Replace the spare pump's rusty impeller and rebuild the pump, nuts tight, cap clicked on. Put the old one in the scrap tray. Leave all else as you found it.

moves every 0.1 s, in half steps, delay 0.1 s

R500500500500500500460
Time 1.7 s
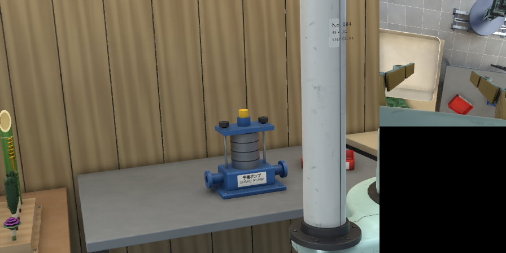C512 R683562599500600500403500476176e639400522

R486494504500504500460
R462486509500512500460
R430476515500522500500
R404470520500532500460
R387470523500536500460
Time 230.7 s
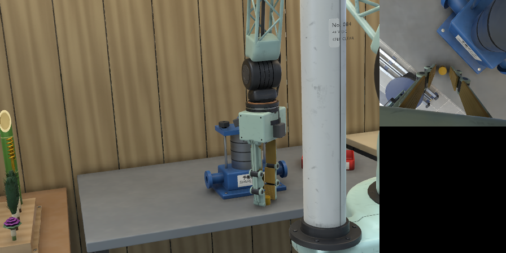C512 R547625596500600500564500577048e556429559

hold
hold
hold
hold
hold
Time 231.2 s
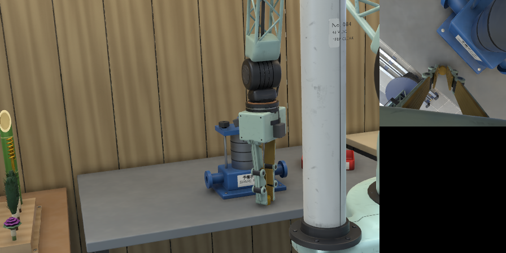C512 R547625596500600500564500577026e556429559

hold
R500478500
R500454500
R500418500
R499394503
R499376503
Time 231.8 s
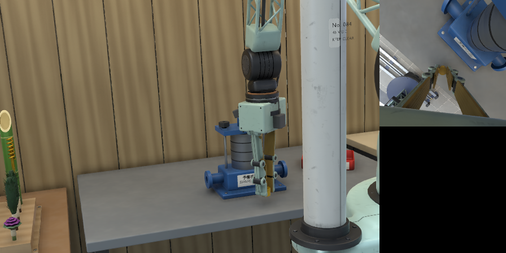C512 R547613596500600501564500577026e558417550

R499372507
R495372513
R494372520
R492376530
R489382543
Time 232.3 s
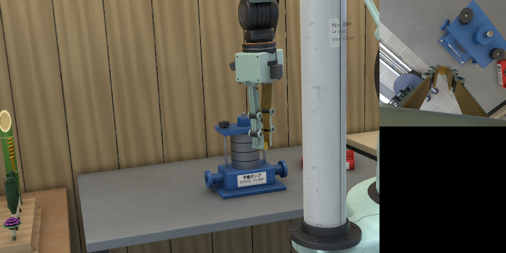C512 R546582599500600501564500577026e562400533

R484398560
R480418580
R475454598
R472486607
R475516599
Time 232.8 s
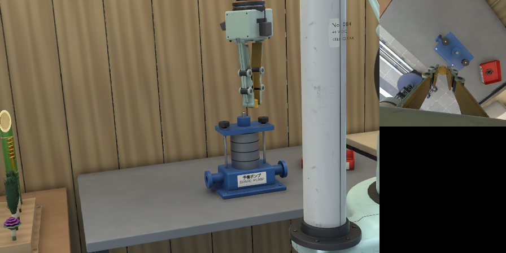C512 R541558618500600499564501577026e562400533

R481530577
R488532545
R495526518
R499516503
hold
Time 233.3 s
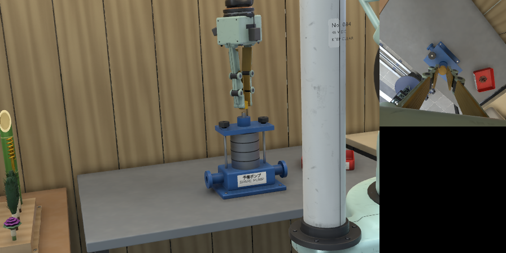C512 R537563632500600499564501577026e560408541

hold
hold
R500506500
R500512500
R501516502
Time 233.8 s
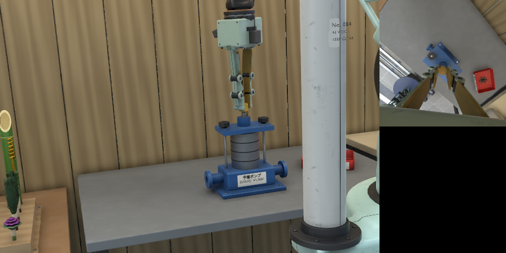C512 R537565632500600500564500577026e560408541

R500514500
hold
hold
hold
R500506500
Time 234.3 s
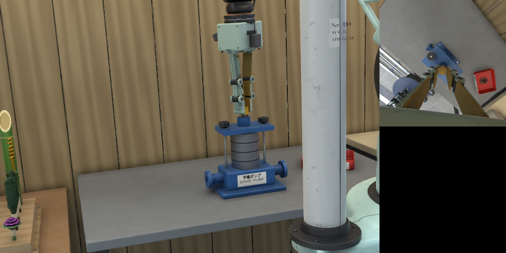C512 R537567632500600500564500577026e559409542

R500514500
R500520500
R500520500
R500520500
R500524500
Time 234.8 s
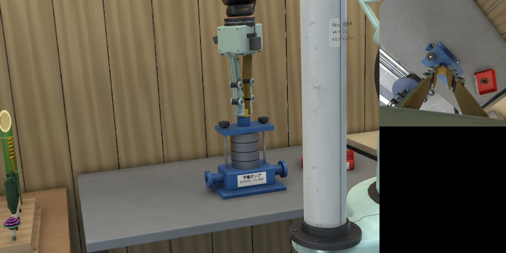C512 R537569632500600500564500577026e559410543

R500526500
hold
R500524500
hold
hold
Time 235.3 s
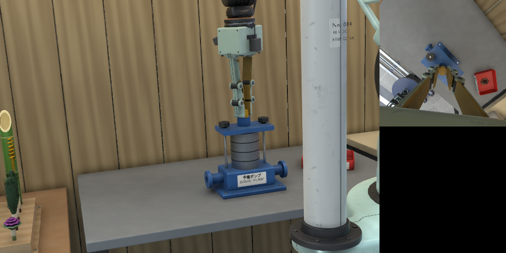C512 R537570632500600500564500577026e559410544

hold
R500512500
R500504500
R500500500
R500496500
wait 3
R500496500500500500518
hold
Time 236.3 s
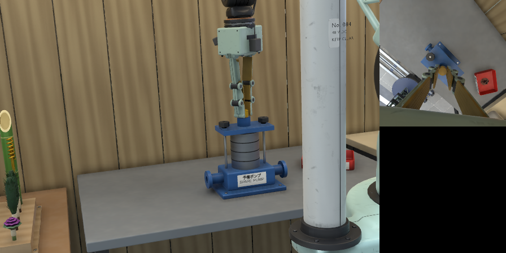C512 R537570632500600500564500577025e559410544

hold
hold
hold
hold
R502488499
